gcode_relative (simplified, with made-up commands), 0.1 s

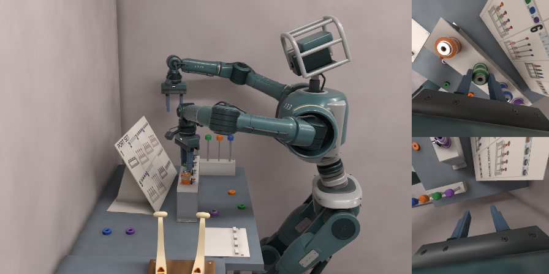R 607 -243 1048, -2 0 -100, 99 14 -1, 45. L 483 113 923, 0 -1 -100, 63 -78 1, 34. Base. Camera 189 1678 1525, 14 -95 -29, -99 -15 2

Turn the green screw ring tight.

T2 G91 G1 X0.1 Y-0.3 Z0.0 A0.0 B-0.1 C-12.7 S25.4
